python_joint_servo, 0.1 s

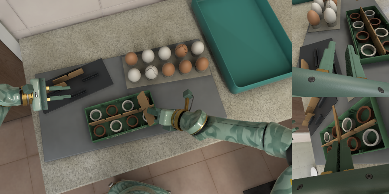R joints 105 23 -132 109 14 -7 -34, 432 31 154, 23 74 -63, 32 -67 -67, 2. L joints 1 58 -1 91 -78 74 -121, 434 350 145, 43 -82 -38, -89 -30 -35, 20. Torso joints 527. Base. Camera 179 -11 1044, 32 8 -94, 23 -97 0
right.servo_j([1.835, 0.397, -2.303, 1.904, 0.237, -0.131, -0.589])
right.gripper.move(0.002)
left.servo_j([0.017, 1.008, -0.025, 1.596, -1.363, 1.286, -2.116])
left.gripper.move(0.020)
torso.move(0.527)
base.move(0.000, 0.000, 0.000)

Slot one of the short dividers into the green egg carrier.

right.servo_j([1.900, 0.253, -2.360, 1.921, 0.326, -0.323, -0.562])
right.gripper.move(0.000)
left.servo_j([0.046, 1.075, -0.052, 1.482, -1.375, 1.323, -2.042])
